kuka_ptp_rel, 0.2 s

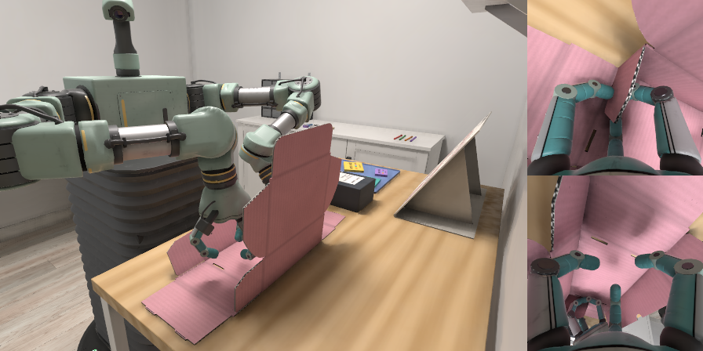R joints 91 32 -90 100 -119 98 44, 513 -102 55, 5 14 -99, -99 10 -4, 54, tips 0 -32 133, 31 21 136, -31 18 135. L joints 98 27 -118 120 -162 87 49, 545 112 14, 62 2 -79, 67 -53 52, 0, tips 0 8 132, 12 -4 133, -4 -1 133. Torso joints 261. Base. Camera 879 -479 396, -58 74 -33, 79 62 1

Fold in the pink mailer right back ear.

R: PTP_REL {A1 -5.71, A2 9.53, A3 8.34, A4 1.74, A5 5.67, A6 -7.74, A7 1.93}
R: GRIP(48.2)
R: SET_index({index_x -0.8, index_y -1.2, index_z -0.8})
R: SET_middle({middle_x 1.0, middle_y -0.9, middle_z -0.6})
L: PTP_REL {A1 -0.03, A2 0.06, A3 0.00, A4 -0.01, A5 -0.02, A6 -0.06, A7 0.00}
L: GRIP(0.0)
